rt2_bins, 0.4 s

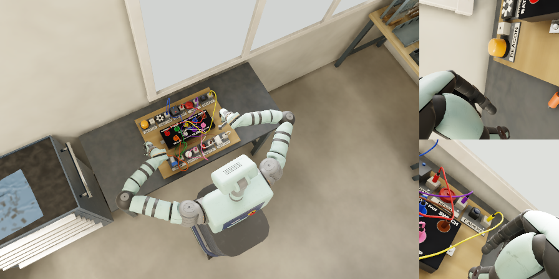R 483 -192 1015, 2 7 -100, 98 -19 0, 11, tips 13 23 105, 13 56 106, 5 37 62. L 522 284 951, 12 50 -86, -97 25 1, 10, tips 13 -23 104, 13 -56 105, 5 -36 62. Base. Camera -69 322 2694, 26 -22 -94, -47 -88 7

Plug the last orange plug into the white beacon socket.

0 98 54 139 107 132 96 221 128 128 128 128 128 128 128 128 128 134 118 79 137 126 95 224 128 128 128 128 128 128 128 128 128 128 128 128
